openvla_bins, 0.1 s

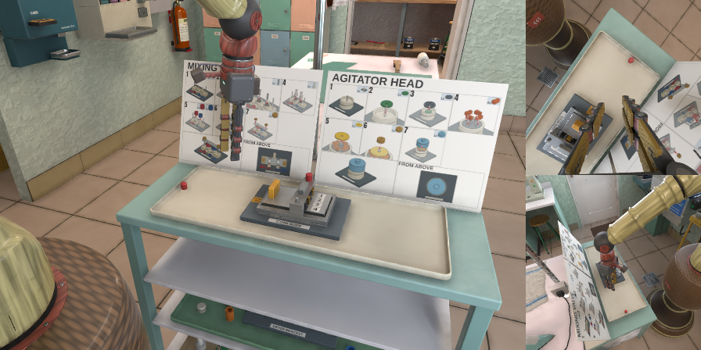R -69 -63 877, -9 86 51, -31 -51 80, 36. Camera 494, -1 -88 -48

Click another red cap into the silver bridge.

111 127 132 126 145 142 70
